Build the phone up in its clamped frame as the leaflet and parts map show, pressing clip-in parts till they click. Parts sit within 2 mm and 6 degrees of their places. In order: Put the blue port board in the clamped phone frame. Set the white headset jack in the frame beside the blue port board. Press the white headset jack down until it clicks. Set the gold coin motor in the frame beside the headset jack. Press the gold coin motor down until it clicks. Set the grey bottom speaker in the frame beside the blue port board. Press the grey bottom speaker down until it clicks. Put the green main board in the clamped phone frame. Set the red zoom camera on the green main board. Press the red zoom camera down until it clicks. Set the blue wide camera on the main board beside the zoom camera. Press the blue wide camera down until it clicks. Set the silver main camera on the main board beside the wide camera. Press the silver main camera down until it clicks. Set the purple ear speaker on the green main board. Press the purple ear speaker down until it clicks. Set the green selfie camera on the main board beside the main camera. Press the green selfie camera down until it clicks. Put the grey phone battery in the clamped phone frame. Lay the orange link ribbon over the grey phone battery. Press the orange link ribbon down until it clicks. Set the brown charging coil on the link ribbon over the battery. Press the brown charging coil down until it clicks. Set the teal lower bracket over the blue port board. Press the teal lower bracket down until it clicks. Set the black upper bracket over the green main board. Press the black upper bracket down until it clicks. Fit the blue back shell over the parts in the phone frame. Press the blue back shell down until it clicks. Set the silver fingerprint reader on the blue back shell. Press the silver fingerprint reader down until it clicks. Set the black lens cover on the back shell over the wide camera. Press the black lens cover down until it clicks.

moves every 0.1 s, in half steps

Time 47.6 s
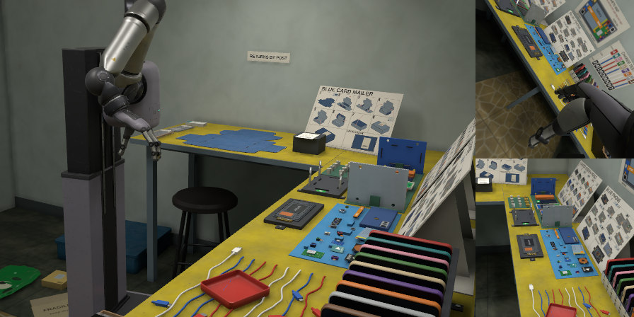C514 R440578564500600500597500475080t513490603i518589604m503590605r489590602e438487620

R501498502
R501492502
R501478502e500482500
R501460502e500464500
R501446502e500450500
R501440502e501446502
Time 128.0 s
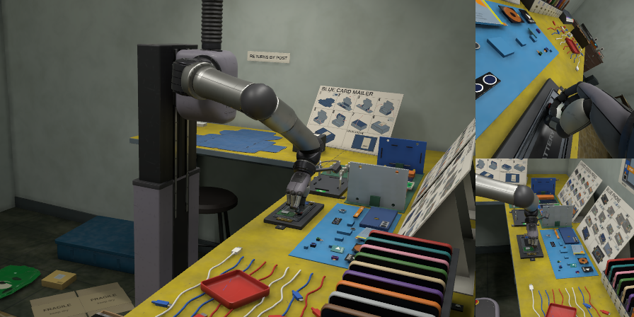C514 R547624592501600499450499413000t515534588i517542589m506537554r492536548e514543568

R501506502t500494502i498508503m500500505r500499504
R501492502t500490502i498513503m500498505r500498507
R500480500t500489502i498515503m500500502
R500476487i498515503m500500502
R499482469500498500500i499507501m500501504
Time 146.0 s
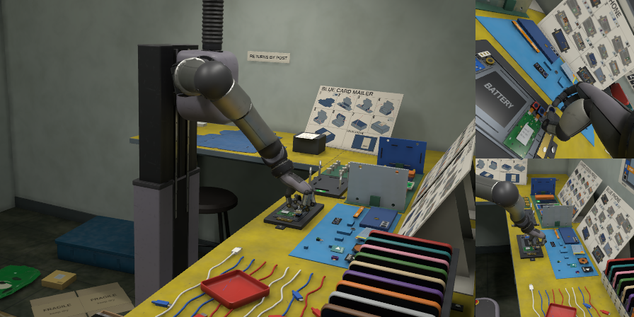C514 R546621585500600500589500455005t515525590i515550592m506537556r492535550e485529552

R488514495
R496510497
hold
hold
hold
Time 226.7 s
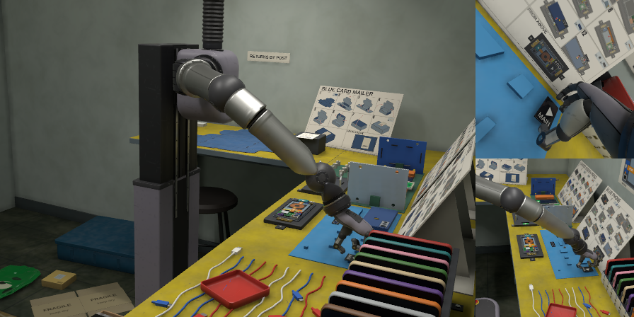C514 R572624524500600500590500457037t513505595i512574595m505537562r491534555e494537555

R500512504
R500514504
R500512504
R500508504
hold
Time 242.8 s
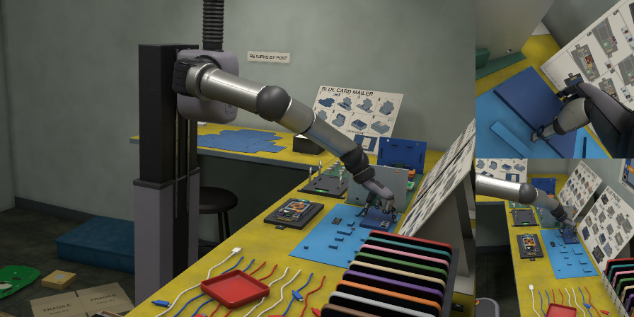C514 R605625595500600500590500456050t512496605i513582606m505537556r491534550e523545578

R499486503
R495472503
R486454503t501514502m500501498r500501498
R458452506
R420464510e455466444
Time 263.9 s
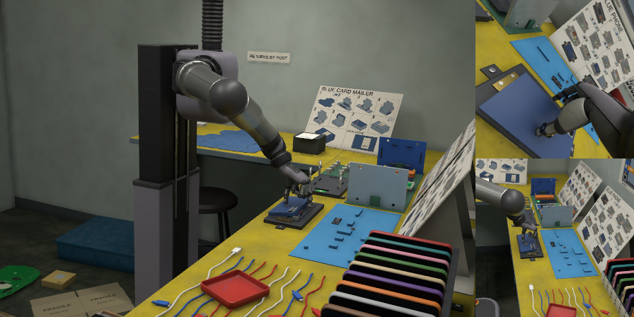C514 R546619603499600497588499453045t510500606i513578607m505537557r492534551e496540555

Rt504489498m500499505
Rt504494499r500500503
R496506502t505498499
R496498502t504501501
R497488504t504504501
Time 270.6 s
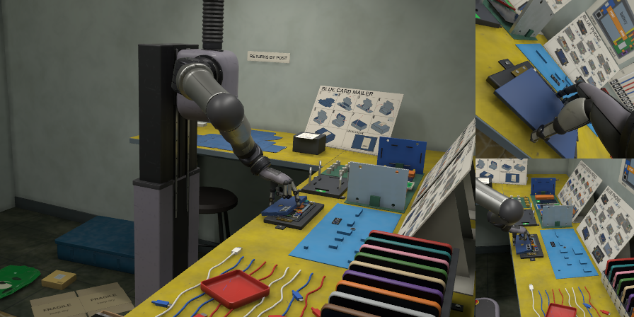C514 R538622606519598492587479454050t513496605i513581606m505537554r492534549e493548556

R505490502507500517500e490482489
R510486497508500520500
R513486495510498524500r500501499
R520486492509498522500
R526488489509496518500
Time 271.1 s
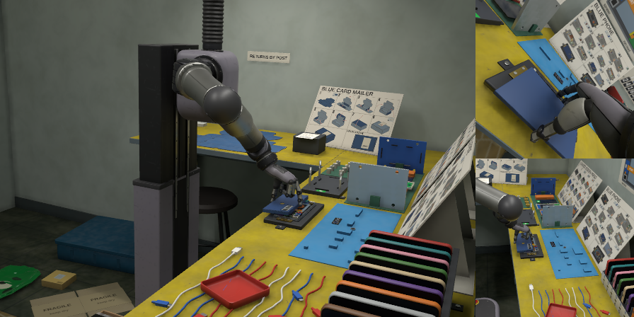C514 R539620606507600497589492454050t513496605i513581606m505537553r492535548e492543554

R532490488
R531494486503496505500
R528496490
R520498492
hold
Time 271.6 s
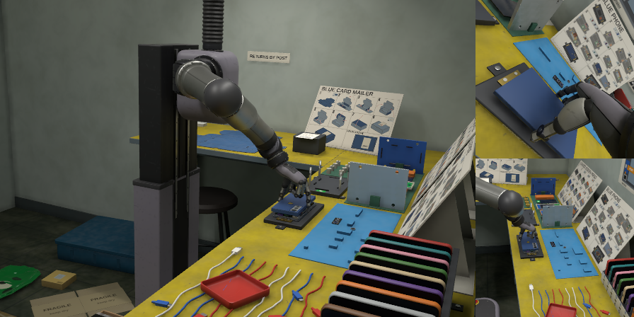C514 R545619603501600501590500456050t513496605i513581606m505537553r492536547e492539554

R506498499
hold
hold
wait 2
R501502502
R501506502498502501500
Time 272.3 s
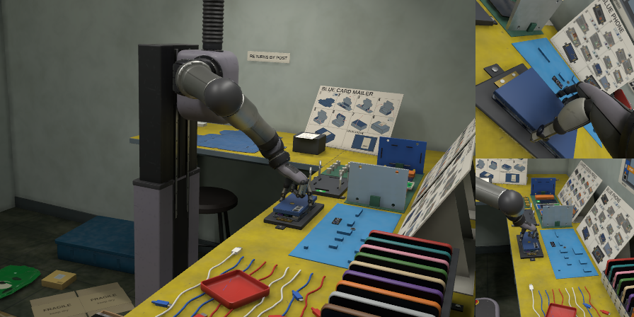C514 R546619602501600500590500456050t513496605i513581606m505537553r492536547e492539554

R501508502
R501510502
R501510502
R501510502
R501508502t502514502i500486501
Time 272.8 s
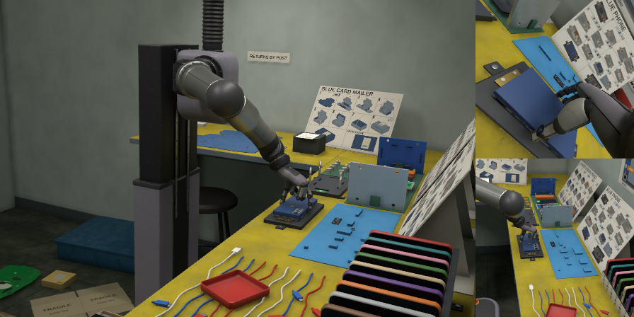C514 R546621602500600500589500455050t513496605i513581606m505537553r492536547e493540554

Rt501510502i500489501
Rt500504501i500497501
Rt499500500i500501500
R499500503t499499500i500503500
Rt500498500i500503500
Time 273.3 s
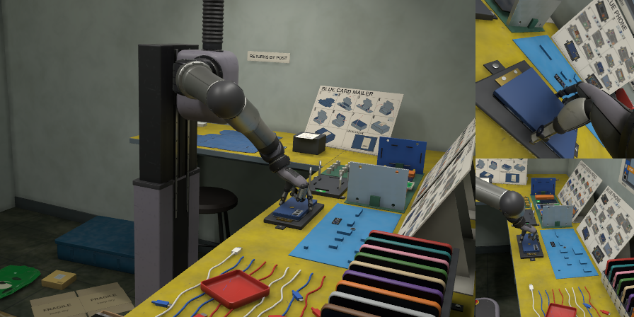C514 R546621602500600500589500455053t513494605i513582605m505537553r492536547e494540554

Rt500498499i500504499
hold
Ri500503499m500500501r500500501
Rt500499500m500499503r500499502
hold
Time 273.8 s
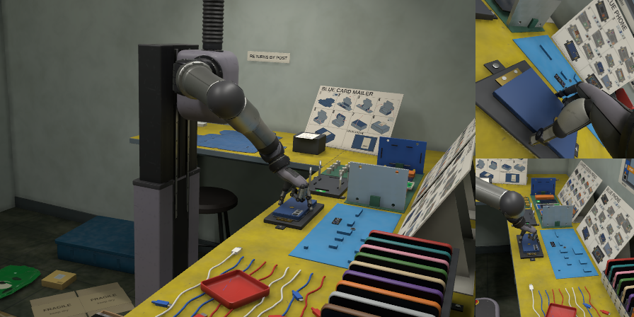C514 R546621602500600500589500455057t513491604i513586605m505537554r492536548e494540554

Rt500499500m500500505r500499504
Rm500500505r500499505
Rm500500505
Rm500500504r500499504
R501498502
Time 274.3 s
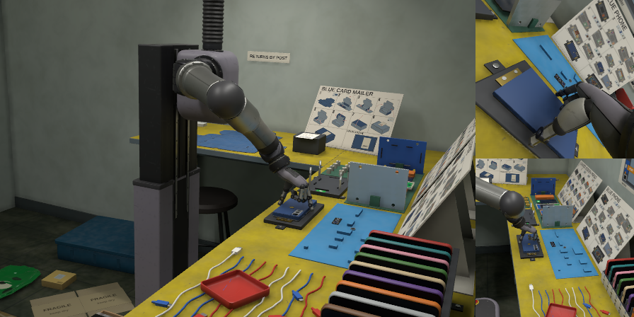C514 R546621602500600500589500455059t513490604i513587604m505536561r492534554e494540554

R501494502
R501490502
R501484502
R499482503
R501482502
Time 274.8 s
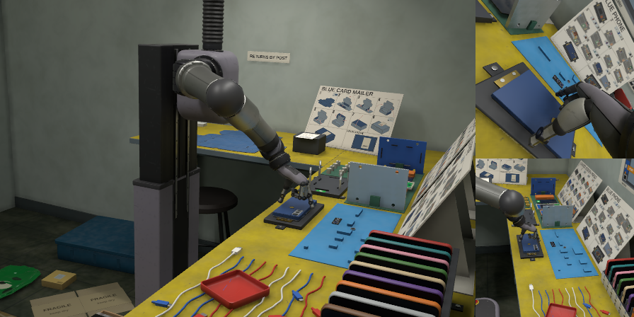C514 R546620602500600500589500455059t513490604i513587604m505537562r492533555e493539554

R501486502
hold
hold
R499498503
Rt500503501i500496501
Rt500508500i500490497
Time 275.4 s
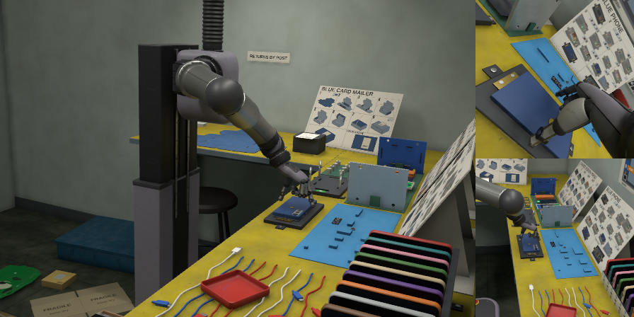C514 R546618602500600500589500455058t513491604i513587605m505537562r492533555e493538554

Rt500511495i500488492
Rt500513490i500490489
Rt500508491i500498494
Ri500498495
Rt500501499i500498499
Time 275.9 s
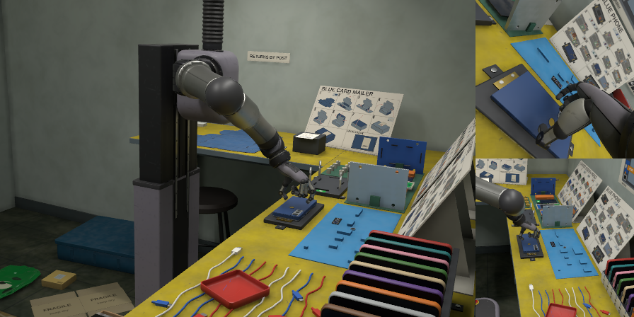C514 R546618602500600500589500455036t513506596i513573596m505537562r492533555e493538554

Rt500505500i500494499m500500499r500500499
Rt500501499i500499500m500500501r500501500
Rt500505499i500496500m500500499r500500499
Rt501507499i501494499m500500497r500500498
Rt500508499i501492499m500500497
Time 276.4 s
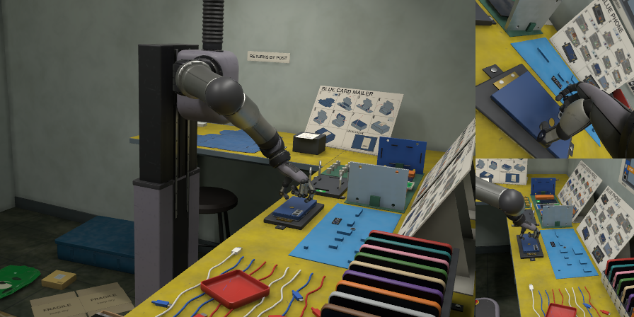C514 R546618602500600500589500455031t513509595i513569595m505537562r492534555e493538554

Rt500497498i500504499m500500501r500500501
Rt500496500i500504500
Rt500493499i499508499m500500503
R500502500
R498510501
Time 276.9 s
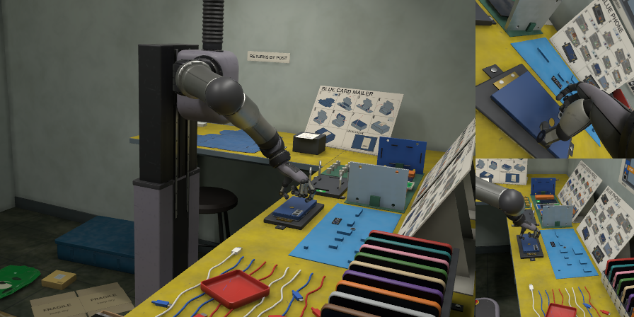C514 R546618602500600500589500455032t513508593i513571594m505537562r492534555e493538554

R496516500i500501500
R496518502
R499516503
R501514502
R501514502e498514501
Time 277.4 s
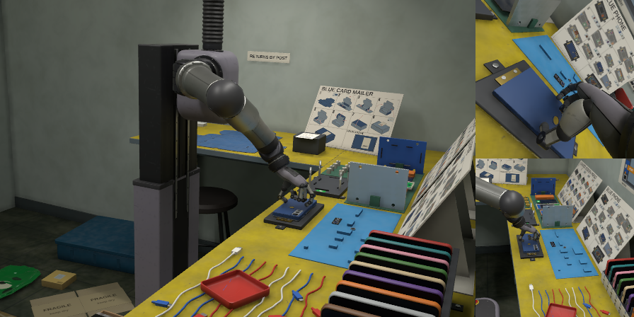C514 R545621602500600500589500455034t513507593i513572594m505537562r492534555e493540554

R499516503
R499520503t502500500
R499526503t502499500
R500528500501500502500
R500530500
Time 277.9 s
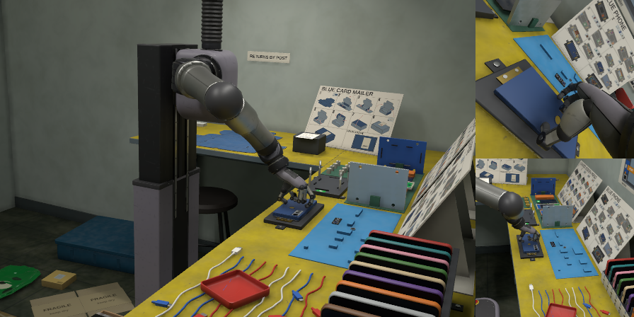C514 R545622602501600500589499455034t512508592i512573593m505537562r492534555e493541555

R500530500t503499502
Rt503498502i501498502
hold
hold
R500524500t502508499i502489499
R500514500t502512499i502486499
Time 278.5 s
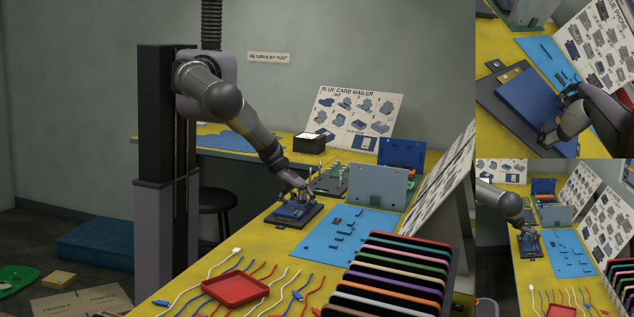C514 R545622602501600500589500455032t512509591i513570592m505537562r492534555e493541555

R500502500
R505488497i501490500
R513482491500502500500t501505500
R527482482500506500500t500500499
R555488462500510500500t500499500
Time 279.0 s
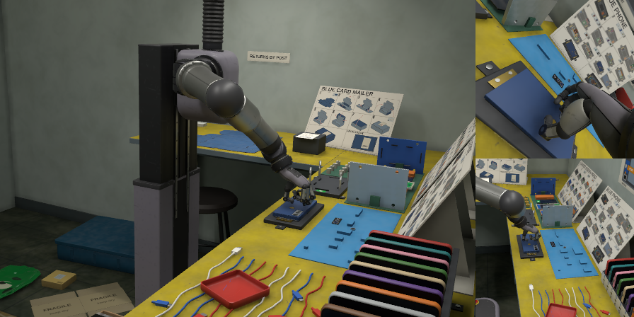C514 R548621600500600500589500454016t514518590i514557591m505537562r492534555e493540554

R582496441500516500500t500501500e513490504
R607498424499520498500t500503500e526492511
R617498414499524498500t500501500i500499500e536498517
R621500412499524498500t500502499i500496499m500500498r500500499e545494522
R617504417500524500500t500501500i500499500m500500499r500500501e547502525
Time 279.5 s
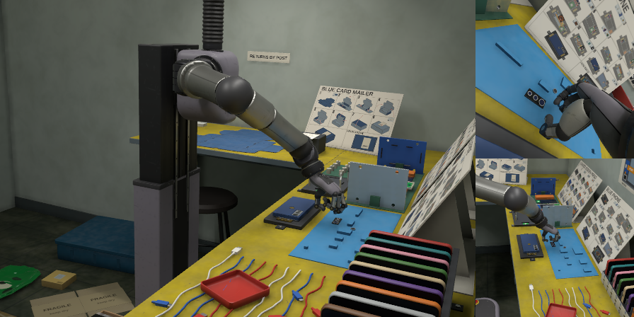C514 R567621586500600500582500443013t514520590i514556591m505537562r492534555e499538557

R601514429500520500500t500504499i500497499m500500499r500500499
R578526446500516500500t501501500i500502500m500500501r500500501
R548528466
R523524483t500500501
hold
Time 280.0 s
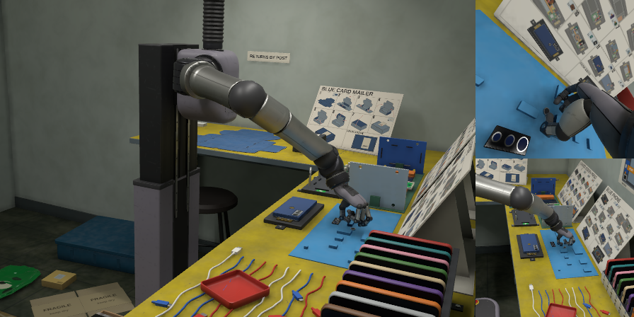C514 R582626575499600500576501435012t515522590i515557591m505537562r492534556e506541561

hold
hold
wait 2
R500502504
R500506504
R499510503
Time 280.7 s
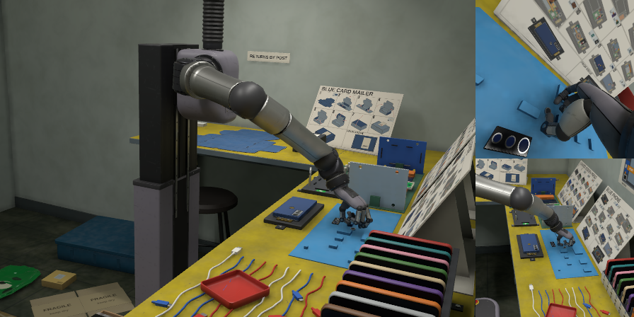C514 R582626575500600500576501434011t514523591i515557591m505537562r492534556e507541562

R499512503
R499510503
R501508502
hold
hold
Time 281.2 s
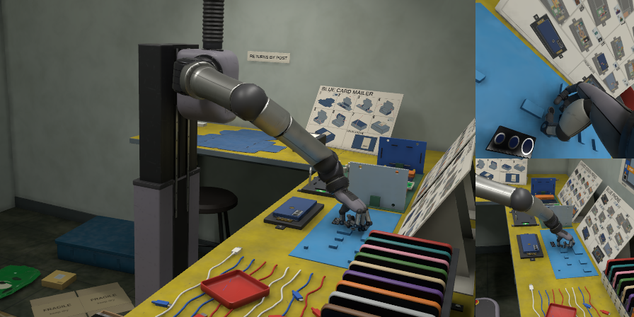C514 R582628575500600500576500435011t514523591i515557591m505537562r492534556e507542562

Ri500500501
Rt500504500i500497501
Rt500505500i500496501
Ri500495500
Ri500495500
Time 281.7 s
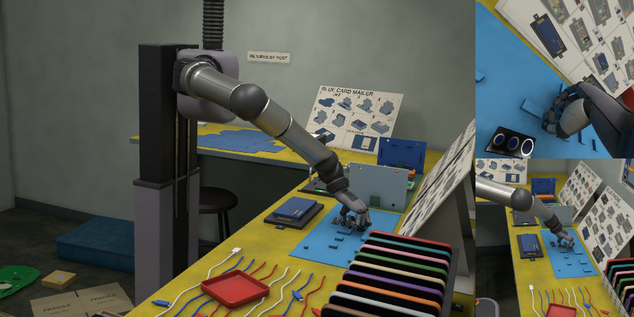C514 R582629575500600500576500434005t514527591i515553592m505537562r492534556e507543562

Ri501495500
Rt500501500i500495500
Rt500500499i500499500
Ri500498499r500500499
Rt501501498i501498498m500500497r500500497
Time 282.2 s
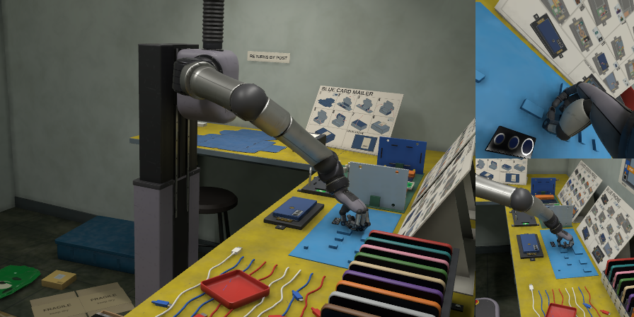C514 R582629575500600500576500435003t514527590i515550592m505537562r492534555e507543562

R499500503t501502499i501496499
Rt501503499
Rm500500497r500500498
Rr500500498
Ri500497498m500500497r500500498
Rr500501498
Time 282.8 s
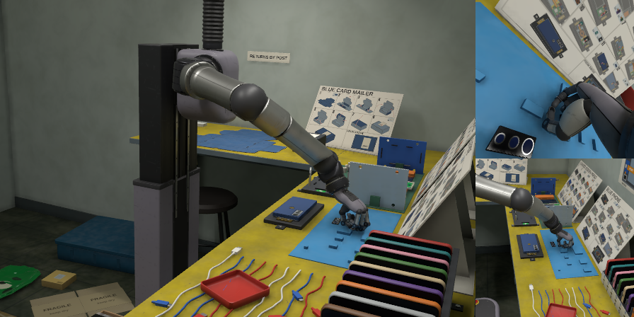C514 R582629575500600500576500435003t515527590i516549592m505537557r492534551e507543562

R499494503
R499486503
R496470505
R489454508
R467450519499502498500
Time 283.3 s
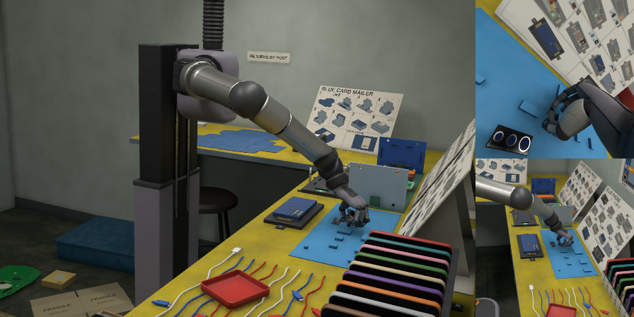C514 R581625575500600500576500434003t515527590i515549591m505537556r492535550e506540561

R436462538500504500500t500503499e462484475
R403478555500506500500t500502499i500498499
R380488569500508500500m500500501
R368494576500508500500
R364496580500510500500r500500501e465516485
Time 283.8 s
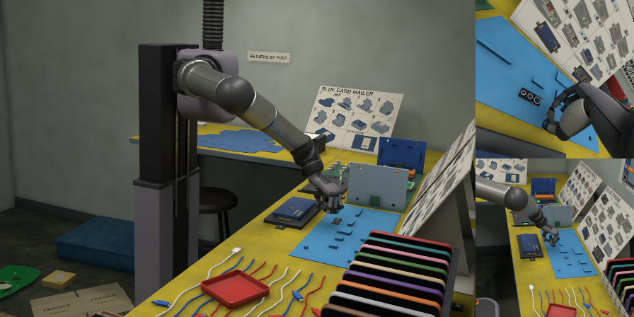C514 R563620586500600500573500432003t515527590i515549591m505537557r492535550e498538557

R374498575
R395500562500508500500t500503499i501497499
R424502544r500500499
R456504528m500501499
hold
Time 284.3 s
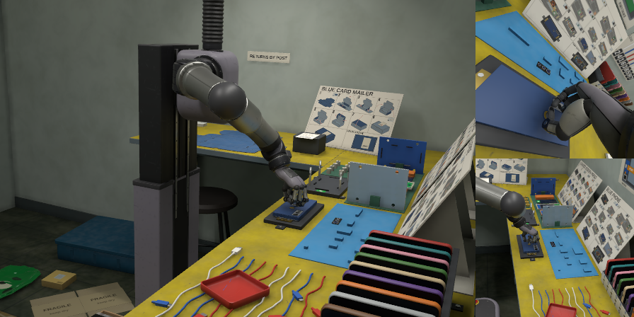C514 R543621597501600500570500428003t515527590i516549592m505537557r492535550e495541555

hold
hold
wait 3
R501500502
R501502502501500497500
R501504502t500504499i500496498
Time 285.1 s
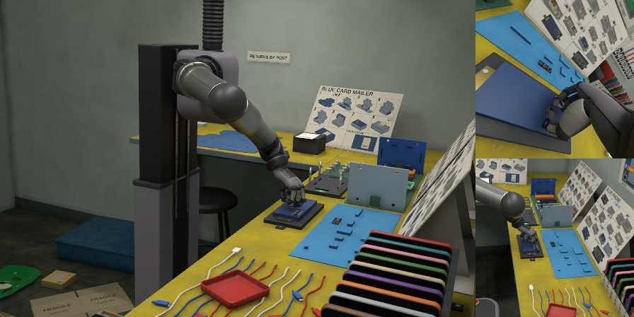C514 R542621598501600501570500428004t515527590i516549592m505537556r492535550e495542555

R500504500501500497500
hold
R499502503t500503499i500497499
Rt500501500i500499500
Rt500499500i500501500
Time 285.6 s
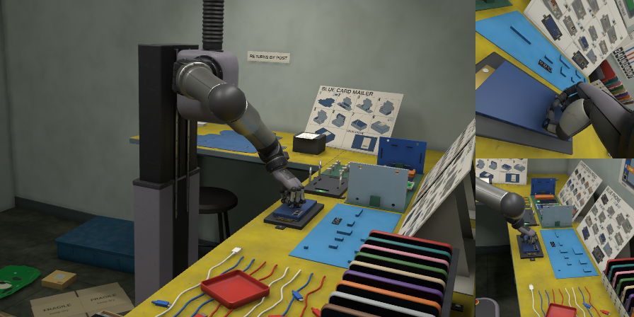C514 R542622597502600501569499428003t514527591i515549592m505537556r492535550e494542555

Rt500497500i500502500
Rt500496500i500504500
Rt500498500
Ri499504500m500499502r500499502
Rm500499504r500499504
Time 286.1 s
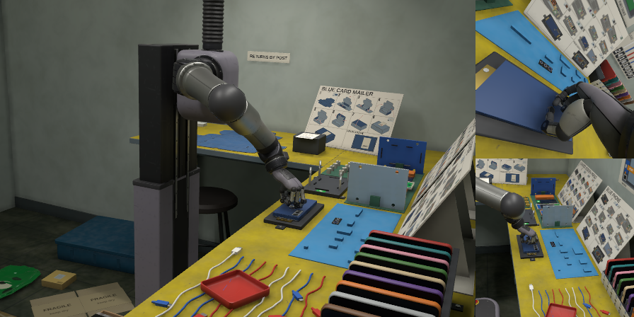C514 R542622598502600501570499428008t514524591i515553592m505537557r492534551e494542555

R501498502m500500505r500499505
R501494502m500500504
R500490500t500505500i500495500m500500503
R497488499i501495500r500500501
R495486496499500503500i501494500
